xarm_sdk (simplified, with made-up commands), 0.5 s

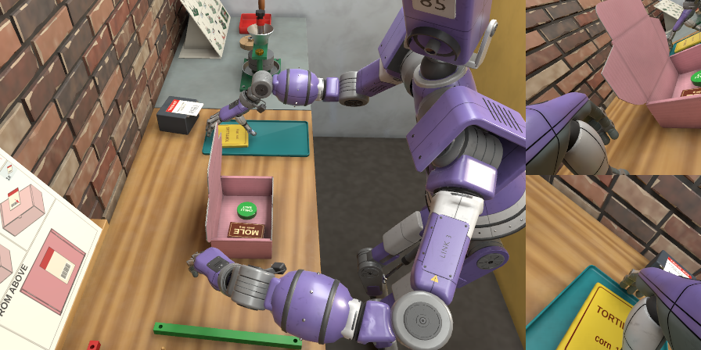R 567 -373 802, 2 0 -100, 100 6 2, 96, tips 15 -32 111, 21 123 112, 4 123 114, -13 124 110. L 543 257 892, 22 -21 -95, -68 67 -31, 42, tips 15 -18 124, 21 -75 125, 4 -75 125, -12 -75 121. Base. Camera 395 828 1752, 4 -73 -69, -100 -4 -1
right.set_servo_cartesian([567.2, -373.4, 801.9, 178.6, 0.0, 93.5])
right.set_gripper_position(850)
right.move_thumb(15.0, -31.5, 111.5)
right.move_index(21.1, 123.3, 112.1)
right.move_middle(3.9, 123.1, 114.1)
right.move_ring(-12.6, 124.3, 109.9)
left.set_servo_cartesian([543.5, 257.1, 892.1, -162.1, 0.0, -134.5])
left.set_gripper_position(371)
left.move_thumb(14.6, -18.1, 124.4)
left.move_index(20.7, -74.6, 125.0)
left.move_middle(4.1, -75.5, 125.4)
left.move_ring(-12.4, -75.4, 121.5)
base.move(0.0, 0.0, 0.0)

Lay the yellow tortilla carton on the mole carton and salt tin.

right.set_servo_cartesian([566.3, -373.6, 793.7, 178.6, -0.1, 93.3])
right.move_thumb(15.1, -27.1, 114.2)
right.move_index(20.8, 122.1, 113.8)
right.move_middle(3.9, 122.7, 115.3)
right.move_ring(-12.6, 122.5, 111.8)
left.set_servo_cartesian([543.4, 257.2, 892.2, -162.2, 0.0, -134.5])
left.set_gripper_position(375)
left.move_thumb(15.0, -17.6, 124.4)
left.move_index(20.6, -74.2, 125.2)
left.move_middle(4.1, -75.5, 125.3)
base.move(-0.1, 0.0, 0.0)
